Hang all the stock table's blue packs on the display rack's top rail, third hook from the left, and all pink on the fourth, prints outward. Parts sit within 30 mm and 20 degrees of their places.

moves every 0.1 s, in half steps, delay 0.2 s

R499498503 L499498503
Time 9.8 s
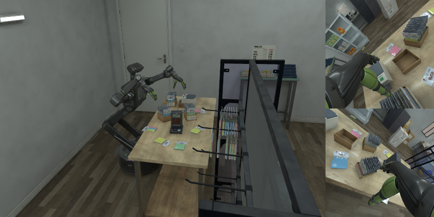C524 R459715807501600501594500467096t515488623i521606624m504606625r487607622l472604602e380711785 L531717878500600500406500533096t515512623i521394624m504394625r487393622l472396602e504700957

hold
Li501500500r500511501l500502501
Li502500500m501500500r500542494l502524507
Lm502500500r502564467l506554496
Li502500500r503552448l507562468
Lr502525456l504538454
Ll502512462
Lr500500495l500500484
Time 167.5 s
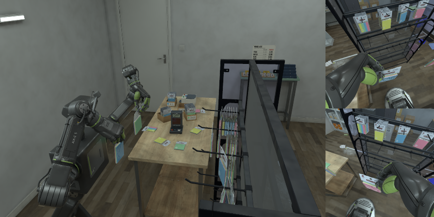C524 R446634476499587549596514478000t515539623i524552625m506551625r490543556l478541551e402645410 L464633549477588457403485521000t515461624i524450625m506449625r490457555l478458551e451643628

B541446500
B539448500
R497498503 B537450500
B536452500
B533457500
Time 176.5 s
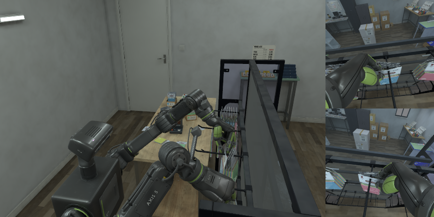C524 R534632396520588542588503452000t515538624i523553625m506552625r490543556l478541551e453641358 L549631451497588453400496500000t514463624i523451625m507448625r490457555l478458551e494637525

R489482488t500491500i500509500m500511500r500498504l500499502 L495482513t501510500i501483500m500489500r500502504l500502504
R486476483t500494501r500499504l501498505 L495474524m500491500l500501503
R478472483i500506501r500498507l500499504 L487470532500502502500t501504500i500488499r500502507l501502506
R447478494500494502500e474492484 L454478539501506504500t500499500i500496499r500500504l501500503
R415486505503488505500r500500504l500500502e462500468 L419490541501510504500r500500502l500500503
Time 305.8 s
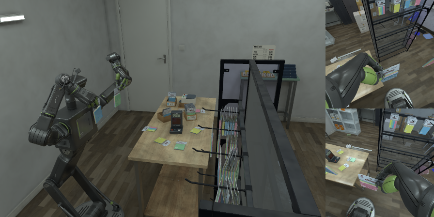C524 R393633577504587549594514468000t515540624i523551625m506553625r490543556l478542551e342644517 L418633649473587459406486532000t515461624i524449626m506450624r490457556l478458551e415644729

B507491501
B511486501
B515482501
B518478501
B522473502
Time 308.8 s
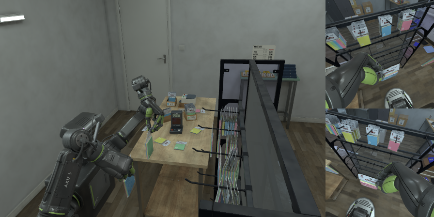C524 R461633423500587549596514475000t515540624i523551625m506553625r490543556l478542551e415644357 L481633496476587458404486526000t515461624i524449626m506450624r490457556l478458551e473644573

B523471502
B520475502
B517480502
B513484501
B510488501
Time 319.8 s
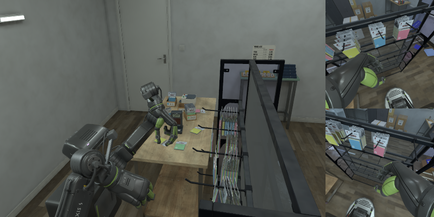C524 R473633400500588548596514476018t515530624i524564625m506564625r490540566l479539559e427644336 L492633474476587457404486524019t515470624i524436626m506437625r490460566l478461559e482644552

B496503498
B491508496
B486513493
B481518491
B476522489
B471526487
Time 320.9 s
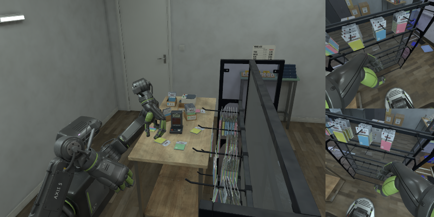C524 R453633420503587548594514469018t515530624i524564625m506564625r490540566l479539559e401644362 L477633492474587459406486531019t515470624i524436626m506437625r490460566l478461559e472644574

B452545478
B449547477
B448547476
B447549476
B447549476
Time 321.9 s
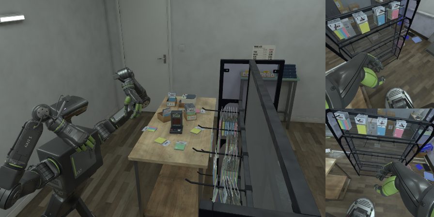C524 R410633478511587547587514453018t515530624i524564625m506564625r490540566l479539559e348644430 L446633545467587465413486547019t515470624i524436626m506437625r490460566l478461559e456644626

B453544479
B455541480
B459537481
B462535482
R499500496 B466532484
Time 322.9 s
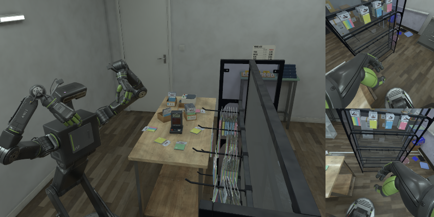C524 R385633528518588545580513442018t515530624i524564625m506564625r490540566l479539559e317644486 L429633590462587469420486558019t515470624i524436626m506437625r490460566l478461559e449644666

B494505497
B497502498
B497503498
B494507496
L498498507 B490512494
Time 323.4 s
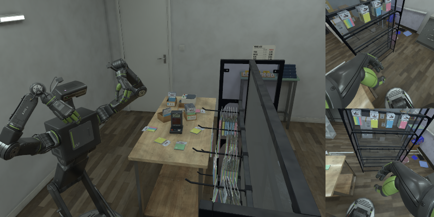C524 R382633533518588545579514441018t515530624i524564625m506564625r490540566l479539559e315644491 L427633593462587470421486559019t515470624i524436626m506437625r490460566l478461559e449644669

B486516492
B483520490
B480523487
B477527485
B474531483
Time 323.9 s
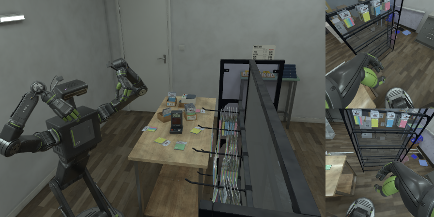C524 R379633542520588544578514439018t515530624i524564625m506564625r490540566l479539559e310644504 L426633602461587471422486561019t515470624i524436626m506437625r490460566l478461559e450644678

B471535481
B468538479
B466541478
B463544477
B461546475
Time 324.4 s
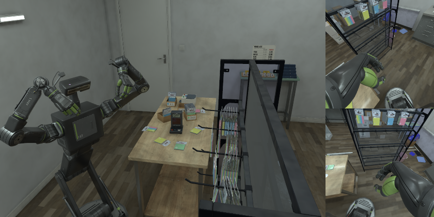C524 R373634563523587543573514433018t515530624i524564625m506564625r490540566l479539559e302644532 L424633619459587474427486567019t515470624i524436626m506437625r490460566l478461559e454644695

B459549473
B458551472
B456553472
B456554471
B454555470
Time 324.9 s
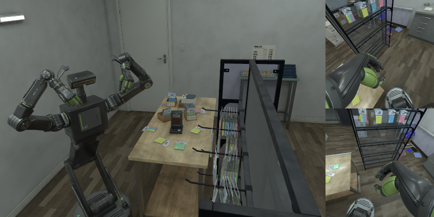C524 R368633594527587540566514426018t515530624i524564625m506564625r490540566l479539559e293644571 L424633645457587478434486574019t515470624i524436626m506437625r490460566l478461559e461644718

B453556469
B453558469
B453558470
B452558469
B452557469
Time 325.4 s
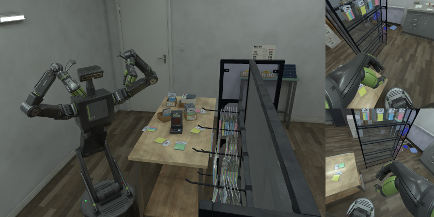C524 R365633628531587537558514420018t515530624i524564625m506564625r490540566l479539559e289644607 L426633672455587483442486580019t515470624i524436626m506437625r490460566l478461559e470644738

B453556469
B454556470
B455555471
B456553472
B457552472
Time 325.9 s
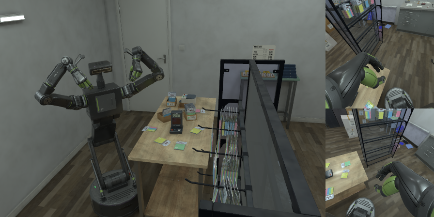C524 R367633665535588533549514414018t515530624i524564625m506564625r490540566l479539559e288644654 L432633702453587488452486586019t515470624i524436626m506437625r490460566l478461559e483644763

B460549473
B461547474
B463544476
B465541478
B468538480
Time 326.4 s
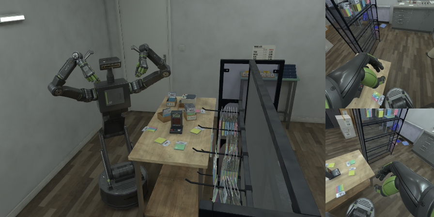C524 R372633701538588529538514409018t515530624i524564625m506564625r490540566l479539559e294644702 L442633730452587493462486591019t515470624i524436626m506437625r490460566l478461559e500644786

B470535481
B473532482
B476528484
B480524487
B483520489
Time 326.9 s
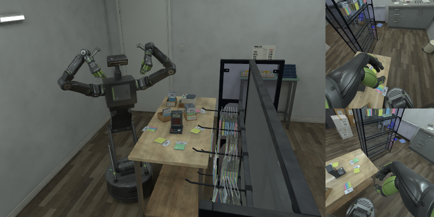C524 R378633724540588526532514406018t515530624i524564625m506564625r490540566l479539559e299644729 L450633748451587497468486594019t515470624i524436626m506437625r490460566l478461559e511644799

B486517491
B489512494
B493508496
B497504498
hold
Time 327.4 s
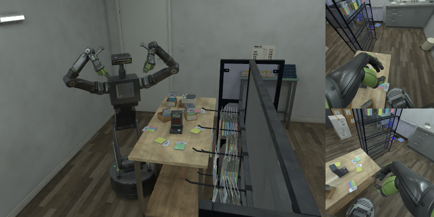C524 R382633735541588525528514405018t515530624i524564625m506564625r490540566l479539559e302644741 L454633757451587498472486595019t515470624i524436626m506437625r490460566l478461559e517644804

hold
hold
hold
hold
hold
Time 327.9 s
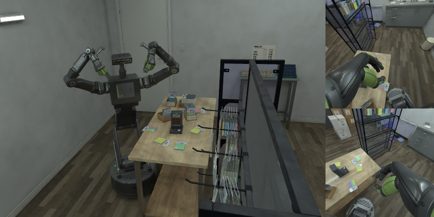C524 R381634734541587525528514405018t515530624i524564625m506564625r490540566l479539559e303644741 L454633756451587499472486595019t515470624i524436626m506437625r490460566l478461559e517644804

hold
hold
L502500501t500502501i500498500m500498501
L519504499500502500500t500514501i500486500m500486501
L540508497498506499500t500525500i500475500m500474500
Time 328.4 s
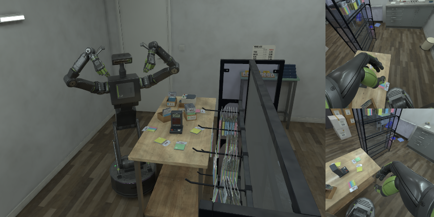C524 R382633735541588525528514405018t515530624i524564625m506564625r490540566l479539559e303644741 L454633756451587499472486595019t515470624i524436626m506437625r490460566l478461559e517644805

L567512492496510499500t500534500i500466500m500467500
L588520490496512499500t500529498i500473499m500470499
L604530493496514499500t500519497
L612536495494514498500t500508498i500493498
L613540500492512498500
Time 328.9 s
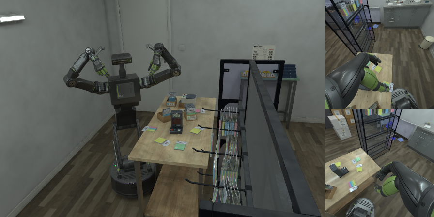C524 R382633735541588525528514405018t515530624i524564625m506564625r490540566l479539559e303644741 L471637754452588500479488597094t515507624i524399626m506399626r490460566l478461559e524655810

L612544503493512496500m500499500e522550554
L607550512493510496500
R497498503 L605554520493510496500
L603560526493508494500
L597560531492508491500
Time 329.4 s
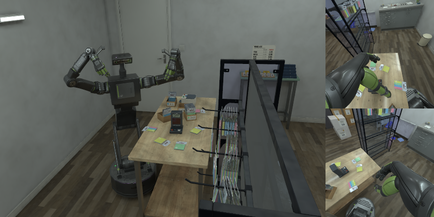C524 R382633735541588525528514405018t515530624i524564625m506564625r490540566l479539559e303644741 L501650755454589500490495599096t515512623i524394624m506394625r490460566l478461559e529669824

L594562536492508491500
L590564543492506491500
L585568550492504491500
L580568555495504490500
L577568558495504488500
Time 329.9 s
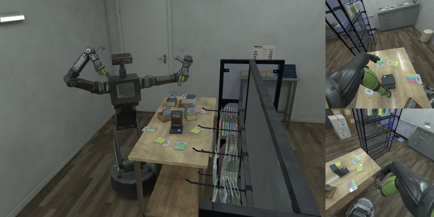C524 R382633735541588525528514405018t515530624i524564625m506564625r490540566l479539559e303644741 L529668764460592496496502600096t515512623i524394624m506394625r490460566l478461559e529678841

L573568563495504488500
L567570570495504488500
Re500500500 L562570574495504488500e479516556
L556570579498504487500
L553568582498502487500
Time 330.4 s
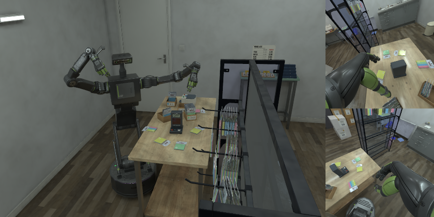C524 R382633735541588525528514405018t515530624i524564625m506564625r490540566l479539559e303644741 L550688780469595494500507600096t515512623i524394624m506394625r490460566l478461559e524682858

L547568589498502485500
L540564591500502485500
L535564594502502486500
L530564596502502486500
L525562601503504484500e470522539
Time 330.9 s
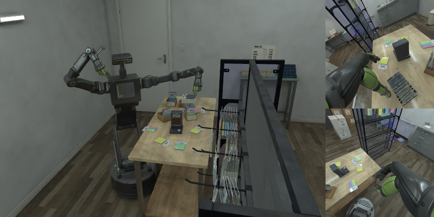C524 R382633735541588525528514405018t515530624i524564625m506564625r490540566l479539559e303644741 L564707804481598493503508600096t515512623i524394624m506394625r490460566l478461559e517685871

L518558603503504484500e468524539
L513556604504502485500
L509556605506502485500
L506564587503502488500
L502576563502502492500
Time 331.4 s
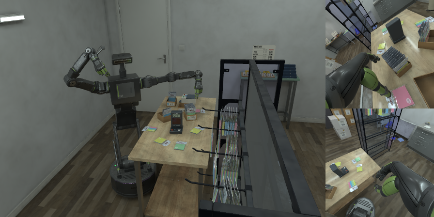C524 R382633735541588525528514405018t515530624i524564625m506564625r490540566l479539559e302644741 L570724832494600496506505600096t515512623i524394624m506394625r490460566l478461559e508690882

L501580534
L499576510
L499558498502500499500
L499540498
L498520499501500498500
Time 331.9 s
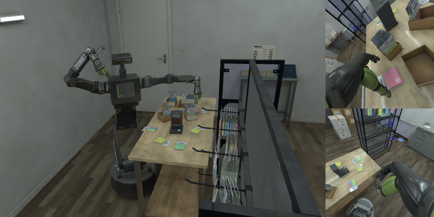C524 R382633736541588525528514405018t515530624i524564625m506564625r490540566l479539559e303644741 L571745844499600497508503600096t515512623i524394624m506394625r490460566l478461559e505696883

hold
hold
hold
hold
hold
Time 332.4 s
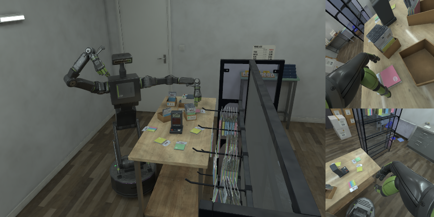C524 R382633735541588525528514405018t515530624i524564625m506564625r490540566l479539559e302644741 L572749844500600498508502600096t515512623i524394624m506394625r490460566l478461559e505698883

L499496496
hold
hold
L499498498
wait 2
L499528496
L502556492
L505562491
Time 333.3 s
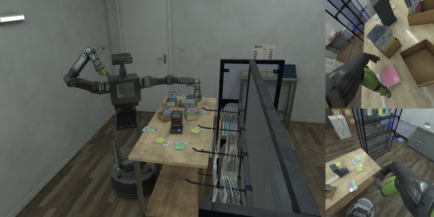C524 R382633736541588525528514405018t515530624i524564625m506564625r490540566l479539559e303644741 L572750843500600498508502600096t515512623i524394624m506394625r490460566l478461559e505698883

L504554493
L499544496
L499534498
L498526499
L498518499
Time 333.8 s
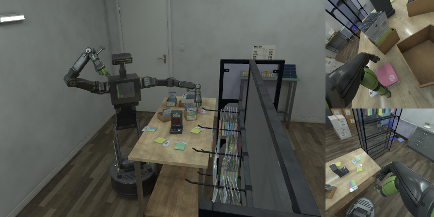C524 R382633735541588525528514405018t515530624i524564625m506564625r490540566l479539559e303644741 L573765841500600498508502600096t515512623i524394624m506394625r490460566l478461559e507704879

L498508499
hold
L498500499
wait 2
L498504499500502500500
L498508499
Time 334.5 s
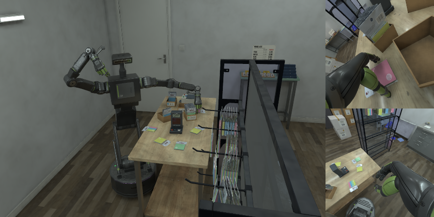C524 R382633736541588525528514405018t515530624i524564625m506564625r490540566l479539559e303644741 L573769841500600497508503600096t515512623i524394624m506394625r490460566l478461559e507705878

L498508499
Lm500499501
hold
Lt500498500m501499501
Lt500494502i500508502m501505501
L498506499t500493502i500509501
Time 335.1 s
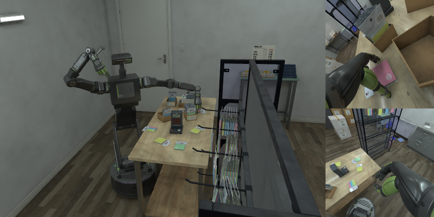C524 R381633736541588525528514405018t515530624i524564625m506564625r490540566l479539559e303644741 L573769841500600496508504600096t515513623i524394624m506394625r490460566l478461559e507706878

L498504499t500492502m500505500
Lt500494501i500504499m500505500
Li500505500m500506500
Lt500492501i500506500m500506501
Lt500491501i500506500m500507501
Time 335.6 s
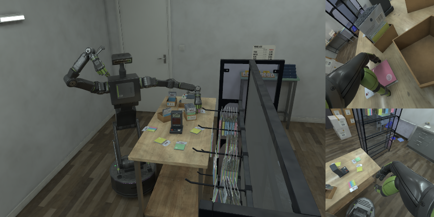C524 R382633735541588525528514405018t515530624i524564625m506564625r490540566l479539559e303644741 L573769841500600497509503600094t515510623i524405625m506396625r490460566l478461559e507705878

Lt500491501i500506500
Lt500491501i500506500
Lt500491501i500506500m500506500
Lt500496501i500501500
Lt501493501i500503500m500502500
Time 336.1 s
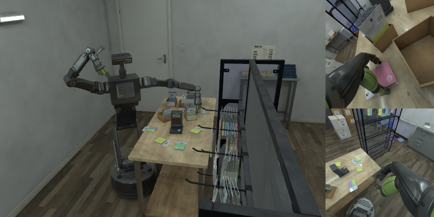C524 R381633736541588525528514405018t515530624i524564625m506564625r490540566l479539559e303644741 L573769841500600497509503600085t514506624i524412625m506400625r490460566l478461559e507705878

Lt501485502i499507500m500503501r500500498l501500499
Lt501476502i499510500m500506501r500500497l501500497
Lt501473501i499512500m500508501
Li499512500m500509501r500500497
Li499514500r500500497l501500498
Li499516499m500505500l501499498
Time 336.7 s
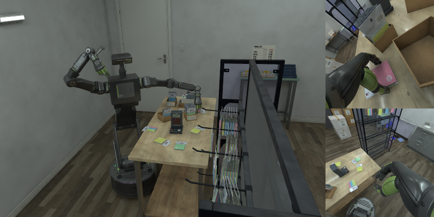C524 R381633736541588525528514405018t515530624i524564625m506564625r490540566l479539559e303644741 L573768841500600498509502600079t514502624i524412625m506406625r490460563l479461556e507705878

Lt502477500i499517499r500500497l500499498
Ll500500498
Rt500491500i500508500m500508500 Lt503476500i498517499r500499497l500500498
L499506502
Rt500493500m500507500 L499504502
L498502501i498518499r499499498l500499499
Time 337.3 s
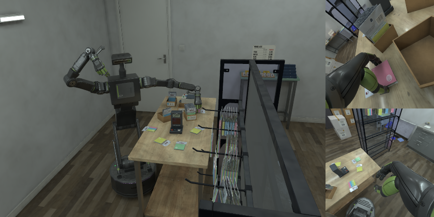C524 R381633735541588525528514405030t515524624i524569625m506569625r490540566l479539559e303644741 L573768841500600498509502600077t514501624i524411625m506408625r491459558l479460553e507705878

L498492501
L498476501
L499450498i498517499m500501500r500498499l500499499
L499418498
L499394498
